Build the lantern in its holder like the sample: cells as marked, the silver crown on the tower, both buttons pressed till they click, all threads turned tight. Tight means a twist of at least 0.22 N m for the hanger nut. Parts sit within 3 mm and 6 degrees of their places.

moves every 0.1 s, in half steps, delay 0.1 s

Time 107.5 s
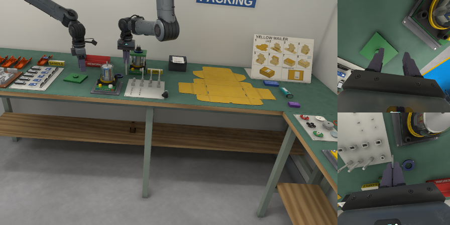C531 R444643625501600500400501500007e503575559 L387656616502600501558500419050e317551606

R384478470 L449516526497406503500
R389478473 L459514523500420500500
R414484480 L474514516500442500500
R442492486 L482512510501464502500
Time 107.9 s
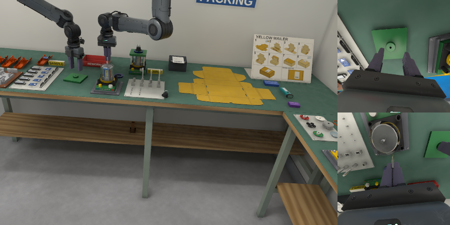C531 R421639619501600500400501500007e494576568 L377659621500600499594499467050e314551600

R470498492 L495506506502482499500
L498502501
L500500500500500500500
hold
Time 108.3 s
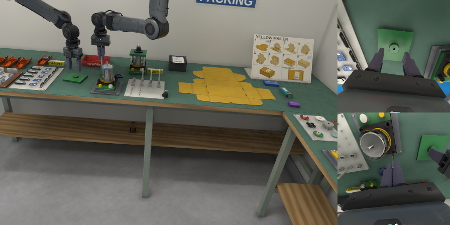C531 R417638618500600500400500500007e492576569 L377660622500600500597500474050e313551599

hold
R500508492
R499516484
R499520490
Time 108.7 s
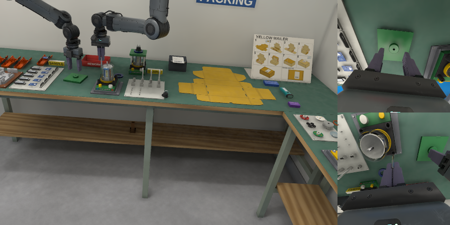C531 R417640616500600500400500500007e493576570 L377660622500600500597500474050e313551599

R501518498
R500510500
hold
hold
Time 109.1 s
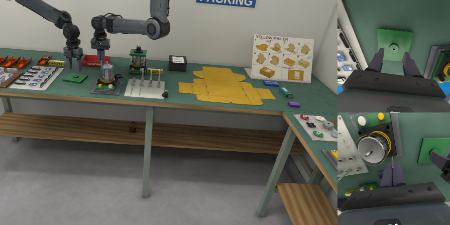C531 R417643616500600500400500500007e494576570 L377660622500600500597500474050e313551599

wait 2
R500518500
R500532500500500500510
R500522500500500500509
hold
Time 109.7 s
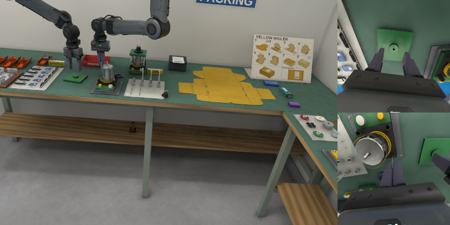C531 R417647616500600500400500500007e494576572 L377660622500600500597500474050e313551599

hold
R500494500
R502466499
R509442501500500500507
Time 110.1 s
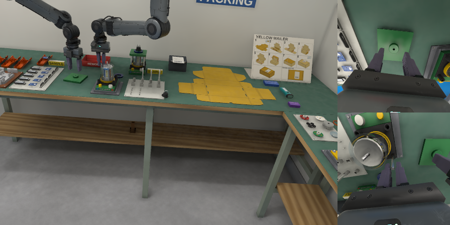C531 R417646616500600500400500500016e494576570 L377660622500600500597500474050e313551599

R549456508
R593486516
R617506519
R619512520
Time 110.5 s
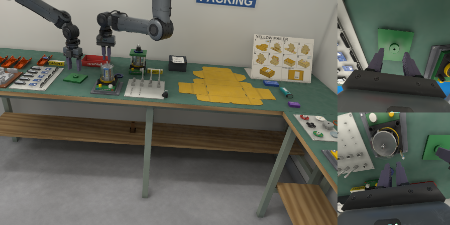C531 R431638618500600500400500500023e502575560 L377660622500600500597500474050e313551599

R617512521
R617514521500500500500
R617514519
R610514519
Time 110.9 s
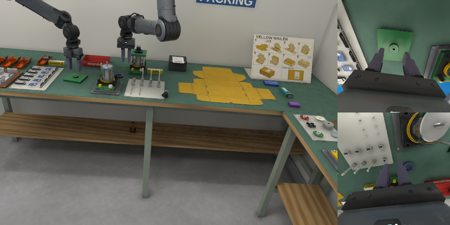C531 R457641623499600500400499500023e504572547 L377660622500600500597500474050e313551599

R588512515e491494484
R560510511e497498497
R530506508
R507504502
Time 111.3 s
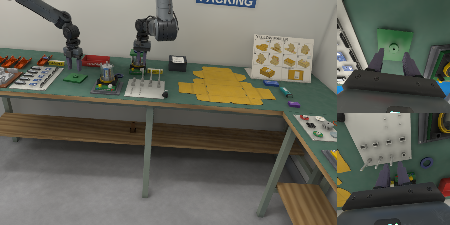C531 R475644625500600500400500500023e502571544 L377660622500600500597500474050e314551599

hold
hold
R500524500
R500548500
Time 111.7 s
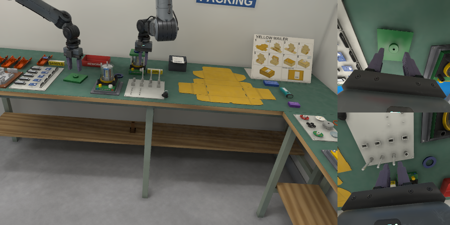C531 R475645626500600500400500500023e504571545 L377660622500600500597500474050e314551599

R502550499
R500542500
R499524498
R500506500500500500478
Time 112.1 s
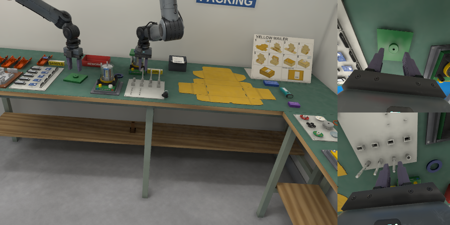C531 R475655625500600500400500500023e510571549 L377660622500600500597500474050e314551599

hold
hold
R500500500
hold
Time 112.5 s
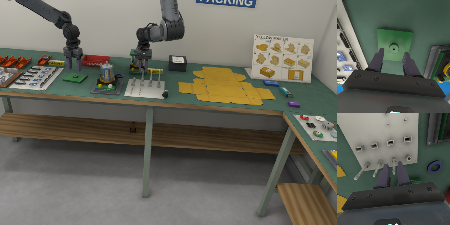C531 R475655625500600500400500500014e510571549 L377660622500600500597500474050e314551599

hold
hold
hold
R500496500
R498468501
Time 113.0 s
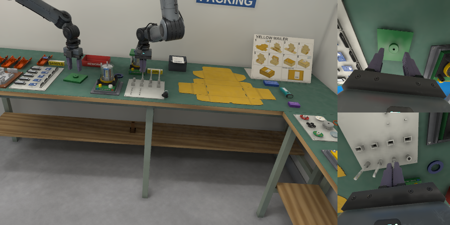C531 R475655625500600500400500500007e509571549 L377660622500600500597500474050e314551599

R494438495
R479428471
R460432443
R444442425
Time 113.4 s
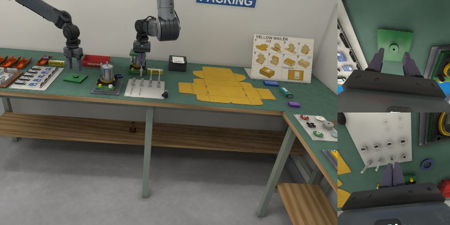C531 R470640619500600500400500500007e505569540 L377660622500600500597500474050e314551599

R432450420500500500500
R423452425
R415452434
R408452444e504514534
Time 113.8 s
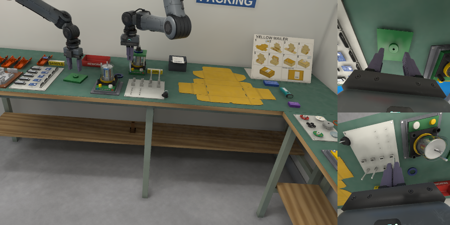C531 R453629603500600500400500500007e516566541 L377660622500600500597500474050e314551599

R402452454e474522539
R396452469e447528539
R393458478e431528540
R395482486e426526546
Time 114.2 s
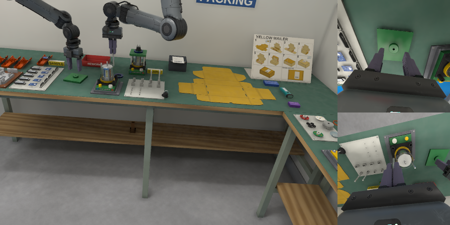C531 R431619595500600500400500500007e507572550 L377660622500600500597500474050e314551599

R405514491
R441560497
R477592499
R500588500
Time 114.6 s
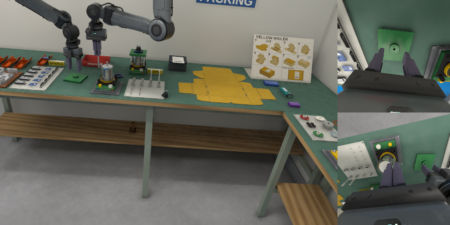C531 R417630594501600500400501500007e499575562 L377660622500600500597500474050e314551599

R502564499
R500534500
hold
hold
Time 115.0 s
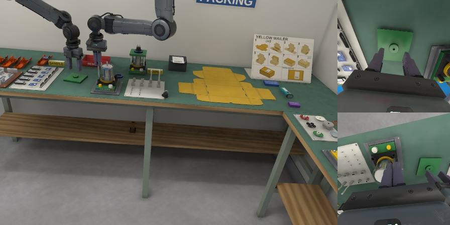C531 R417638594500600500400500500007e501576566 L377660622500600500597500474050e314551599

hold
R501510491502500499500
R502518485
R501520489
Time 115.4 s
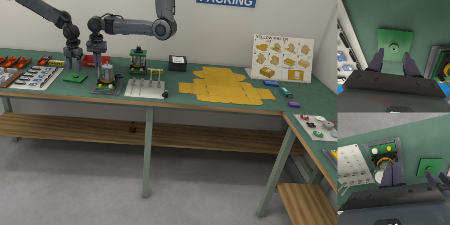C531 R417640592500600501400500500007e502575568 L377660622500600500597500474050e314551599

R499516496
R500510500
hold
R500500500
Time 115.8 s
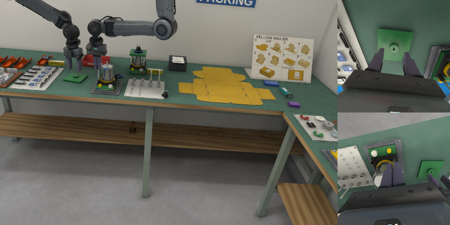C531 R417643592500600501400500500007e503575569 L377660622500600500597500474050e314551599

hold
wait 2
R500518500
R500532500500500500510
R501522502501500502509
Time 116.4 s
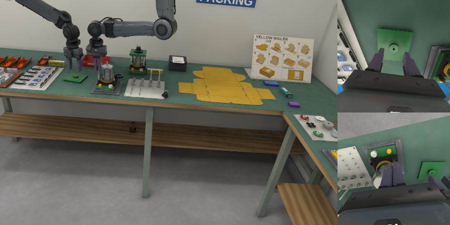C531 R417646592500600501400500500007e502576571 L377660622500600500597500474050e314551599

R500506500
R500502500500500500500
hold
hold
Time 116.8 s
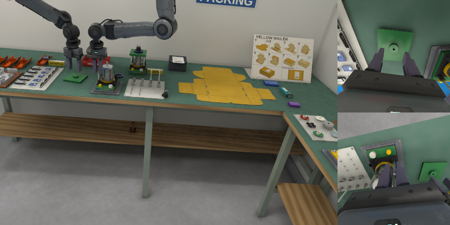C531 R417647592500600501400500500016e503576572 L377660622500600500597500474050e314551599

R500494500
R499464498
R504434501499500498500
R526420511491500490500
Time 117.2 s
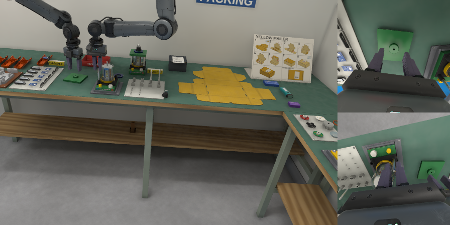C531 R417639592500600501400500500016e503575567 L377660622500600500597500474050e314551599

R556426525482500482507
R586464534479500479500e457490419
R606502545478500477500e469492453
R612520552482500481500e486496481
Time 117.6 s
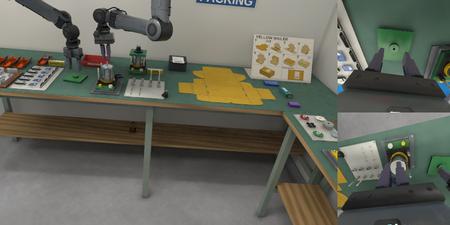C531 R435631599514598486401514499023e495574550 L377660622500600500597500474050e314551599

R609524555488500487500e498500494
R609526555
R607524555502500499500
R604524558508500506500
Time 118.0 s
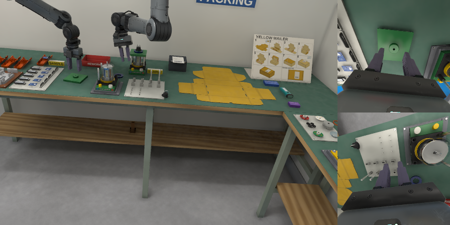C531 R459636611519596481402519498023e497573549 L377660622500600500597500474050e313551599

R602526561512500513500
R598526562518500518500
R591524558523500520500
R573520547520500519500
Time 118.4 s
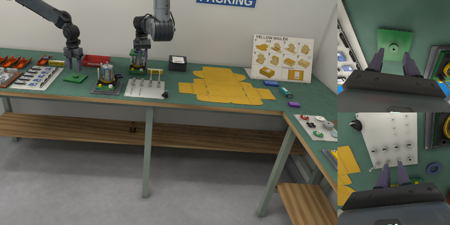C531 R481642625506600493400506500023e498572544 L377660622500600500597500474050e313551599

R549518531514500512500
R522510516508500506500
R506502506
R501500502502500499500
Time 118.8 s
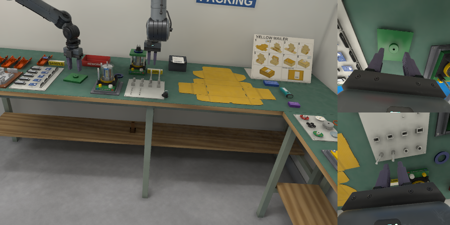C531 R487644629500600499400500500023e495572544 L377660622500600500597500474050e313551599

hold
hold
R499524498
R499548498
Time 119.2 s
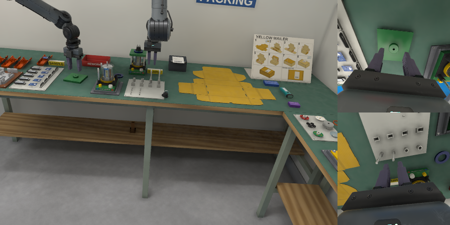C531 R487646629500600500400500500023e498572544 L377660622500600500597500474050e314551599

R502552499
R500542500e534500517
R498524499e522498510
hold
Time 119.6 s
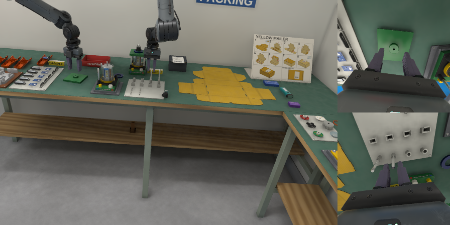C531 R487655629500600500400500500023e505572547 L377660622500600500597500474050e314551599

hold
R500500500500500500478
hold
hold
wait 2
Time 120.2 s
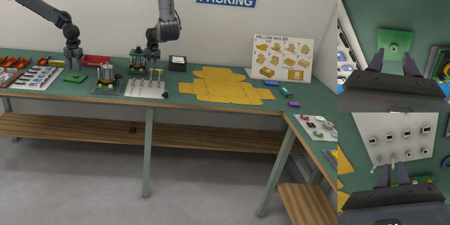C531 R487655629500600500400500500010e505572547 L377660622500600500597500474050e314551599

hold
R500494500
R500470500
R493450498
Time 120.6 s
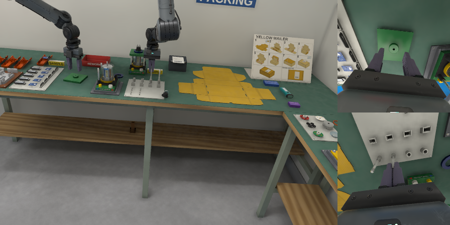C531 R487654629500600500400500500007e503572546 L377660622500600500597500474050e314551599

R457454490
R419468481
R401476478
R399480478
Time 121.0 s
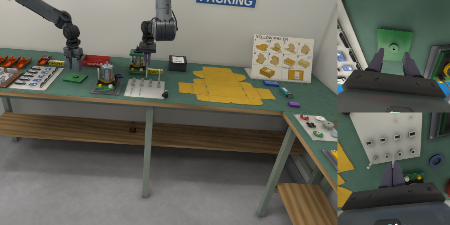C531 R475645626501600500400501500007e504571544 L377660622500600500597500474050e314551599

R397482479
R395482478
R397482479
R406484479
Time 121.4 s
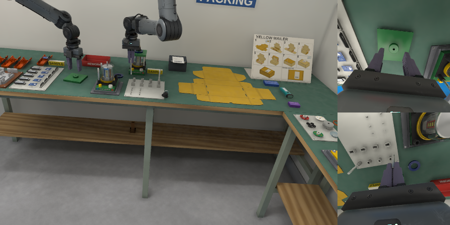C531 R452640621501600500400501500007e506573553 L377660622500600500597500474050e314551599

R428490482
R451496490
R475498495
hold
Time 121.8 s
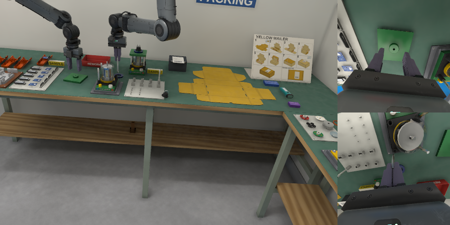C531 R438638618500600500400500500007e504574558 L377660622500600500597500474050e314551599

hold
hold
R500510492
R500518485
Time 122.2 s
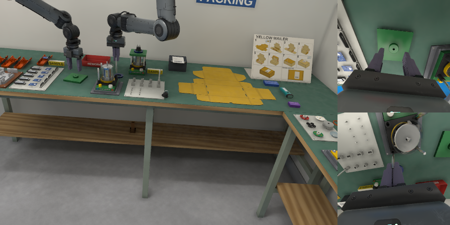C531 R437639618500600500400500500007e504574558 L377660622500600500597500474050e314551599

R501520489
R501516498
R500510500
hold
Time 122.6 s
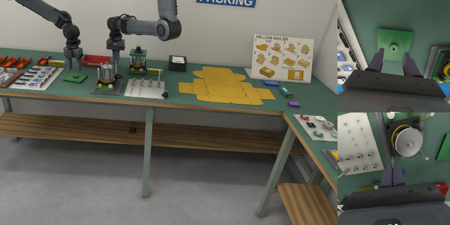C531 R438643616500600500400500500007e506574559 L377660622500600500597500474050e314551599

R500500500
hold
R498502501
R498516501
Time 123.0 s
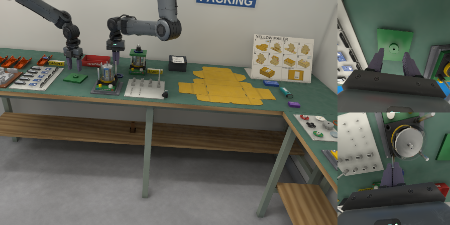C531 R437643616500600500400500500007e506574559 L377660622500600500597500474050e314551599

R500528500500500500510
R502522499500500500509
hold
hold
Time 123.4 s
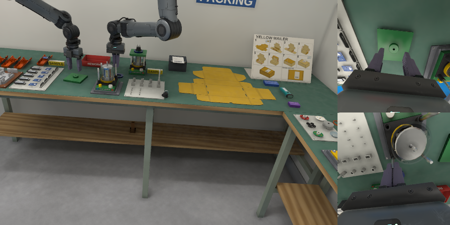C531 R438647616500600500400500500016e506574561 L377660622500600500597500474050e314551599

hold
hold
R500496500
R509474501
R524456503500500500507
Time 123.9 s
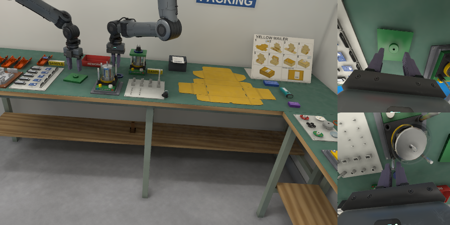C531 R438646616500600500400500500016e506574559 L377660622500600500597500474050e314551599

R564470510
R603494517500500500500
R621506520
R621506520
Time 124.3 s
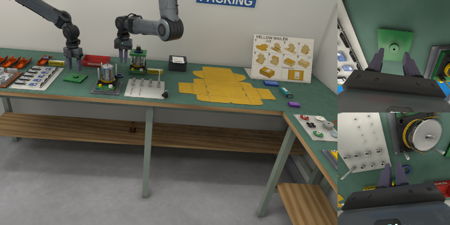C531 R455641618500600500400500500021e508571546 L377660622500600500597500474050e314551599

R619506520
R622506521
R622506521e447504489
R615506519e449510509
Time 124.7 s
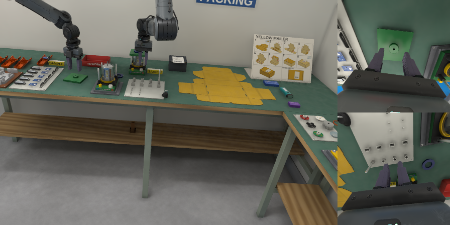C531 R482642623500600500400500500023e497570538 L377660622500600500597500474050e314551599

R590506514e465508517
R562508510
R531504507
hold
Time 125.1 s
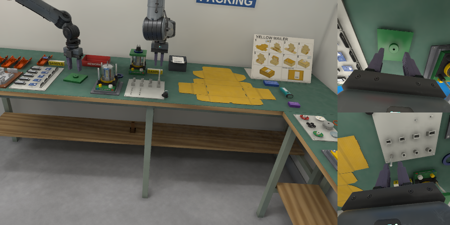C531 R500644625500600500400500500023e491571541 L377660622500600500597500474050e314551599

hold
hold
hold
hold
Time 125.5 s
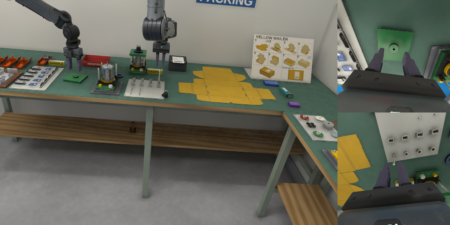C531 R500644626500600500400500500023e491571541 L377660622500600500597500474050e314551599

hold
R500526500
R499550498
R502552499
